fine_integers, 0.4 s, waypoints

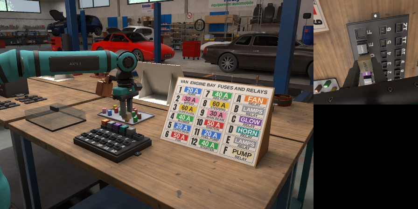R 529 -191 139, 1 1 -100, -99 -12 -1, 27. Base. Camera -164 -961 483, 72 63 -28, 65 -76 -1
52894,-19068,13907,-23421,20792,-7,2692,0,0,0

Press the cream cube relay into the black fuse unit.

53975,-24771,9692,-22540,21853,-102,0,-1,11,1
